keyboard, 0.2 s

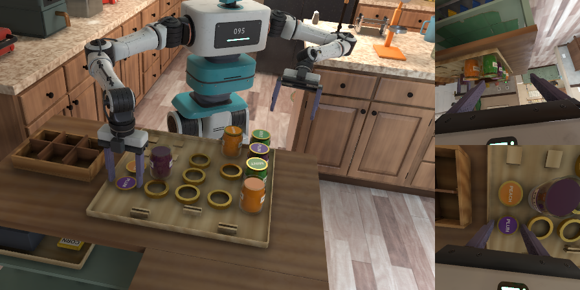R -216 706 873, 0 100 0, 97 0 -23, 76. L 304 587 1152, -27 47 -84, 95 0 -31, 128. Base. Camera 1636, 4 54 84, 100 -8 0

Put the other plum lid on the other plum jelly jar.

R> f2 x17
